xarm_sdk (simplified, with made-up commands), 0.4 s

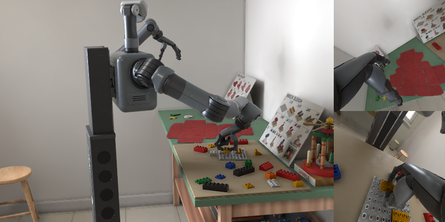R 465 -93 41, -4 3 -100, -83 56 5, 15, tips 17 24 107, 26 66 109, 6 44 68, -13 41 61. L 363 486 447, 0 0 -100, -100 0 0, 96, tips 17 13 122, 29 -106 123, 6 -107 125, -18 -107 121. Base. Camera -284 -1769 629, 26 94 -21, 96 -27 -3
right.set_servo_cartesian([465.3, -92.9, 40.9, 177.3, 0.3, -124.1])
right.set_gripper_position(129)
right.move_thumb(17.2, 23.7, 107.3)
right.move_index(25.7, 65.6, 108.9)
right.move_middle(5.6, 43.9, 67.7)
right.move_ring(-13.3, 41.2, 60.7)
left.set_servo_cartesian([363.0, 486.2, 447.3, -180.0, 0.0, -90.0])
left.set_gripper_position(850)
left.move_thumb(16.9, 12.7, 121.9)
left.move_index(29.1, -106.0, 123.5)
left.move_middle(5.6, -107.0, 124.6)
left.move_ring(-18.0, -107.0, 121.0)
base.move(0.0, 0.0, 0.0)

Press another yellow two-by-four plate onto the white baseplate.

right.set_servo_cartesian([462.4, -94.1, 33.1, 177.4, 0.4, -122.3])
right.set_gripper_position(109)
right.move_thumb(18.0, 24.9, 107.1)
right.move_index(25.7, 62.5, 107.7)
right.move_middle(5.6, 43.9, 67.6)
right.move_ring(-13.2, 41.3, 60.6)
left.set_servo_cartesian([363.2, 486.3, 447.1, -180.0, 0.0, -90.0])
base.move(0.1, 0.0, 0.0)
